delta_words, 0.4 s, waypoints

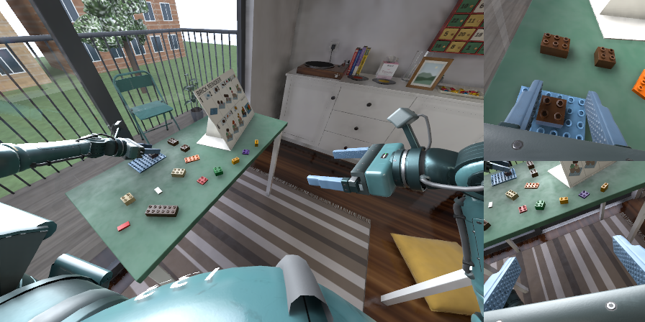R 199 259 271, -54 56 63, 73 -5 68, 110. L -396 437 572, 46 57 68, 83 0 -56, 51. Base. Camera 486, 0 67 75, 100 0 0

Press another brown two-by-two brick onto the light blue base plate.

R down 1 L right 109 up 6 away 39 tipaway 3 ccw 2 tipright 2 B500500500
